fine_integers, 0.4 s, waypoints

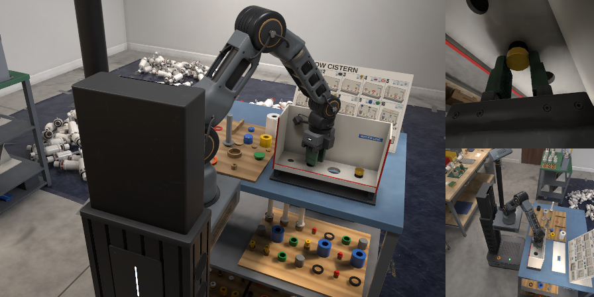R 381 -285 84, 1 0 -100, 89 -46 0, 27. Base. Camera -730 -365 701, 83 29 -48, 35 -94 3
38105,-28483,8422,26826,16332,100,2660,0,0,0

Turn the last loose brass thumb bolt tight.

37593,-27642,8407,31318,1975,80,2270,7,0,-1
